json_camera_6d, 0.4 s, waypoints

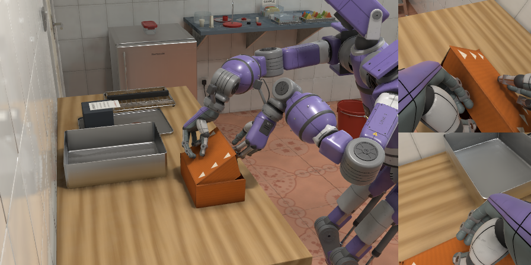R -6 60 1365, 7 98 -19, -84 16 51, 19, tips 15 30 124, 23 63 125, 7 64 126, -10 40 66. L 106 41 1382, -59 42 69, 17 -77 61, 16, tips 15 -31 124, 24 -61 125, 6 -63 126, -10 -40 66. Base. Camera 752, 0 -90 -43
{"right": {"position": [-0.006, 0.060, 1.365], "rotation": [-0.531, -0.122, -0.839, -0.844, 0.158, 0.512], "gripper": 0.019, "thumb": [0.015, 0.030, 0.124], "index": [0.023, 0.063, 0.125], "middle": [0.007, 0.064, 0.126], "ring": [-0.010, 0.040, 0.066]}, "left": {"position": [0.106, 0.041, 1.382], "rotation": [-0.792, -0.474, -0.385, 0.167, -0.774, 0.610], "gripper": 0.016, "thumb": [0.015, -0.031, 0.124], "index": [0.024, -0.061, 0.125], "middle": [0.006, -0.063, 0.126], "ring": [-0.010, -0.040, 0.066]}, "base": [0.000, 0.000, 0.000]}

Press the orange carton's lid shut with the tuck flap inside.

{"right": {"position": [0.000, 0.068, 1.366], "rotation": [-0.531, -0.120, -0.839, -0.844, 0.161, 0.511], "gripper": 0.018, "thumb": [0.015, 0.030, 0.124], "index": [0.023, 0.063, 0.125], "middle": [0.006, 0.062, 0.125], "ring": [-0.010, 0.040, 0.066]}, "left": {"position": [0.128, 0.060, 1.398], "rotation": [-0.786, -0.484, -0.384, 0.169, -0.766, 0.620], "gripper": 0.019, "thumb": [0.015, -0.031, 0.124], "index": [0.025, -0.065, 0.126], "middle": [0.006, -0.064, 0.126], "ring": [-0.010, -0.040, 0.066]}, "base": [0.000, 0.000, 0.000]}
